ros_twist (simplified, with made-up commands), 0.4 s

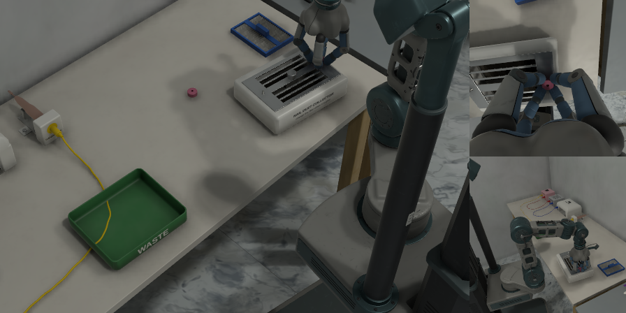R 454 -112 81, 0 0 -100, -76 -65 0, 17, tips 0 -19 157, 19 0 158, 0 17 157, -17 0 157. Camera -535 851 1290, 53 -39 -75, -58 -81 1

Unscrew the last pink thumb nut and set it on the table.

twist: {linear: {x: 0.002, y: 0.000, z: 0.001}, angular: {x: -0.01, y: 0.00, z: 0.76}}
gripper: {position: 0.002}
thumb: {thumb_x: 0.000, thumb_y: 0.000, thumb_z: 0.000}
index: {index_x: 0.000, index_y: 0.000, index_z: 0.000}
middle: {middle_x: 0.000, middle_y: 0.000, middle_z: 0.000}
ring: {ring_x: 0.000, ring_y: 0.000, ring_z: 0.000}
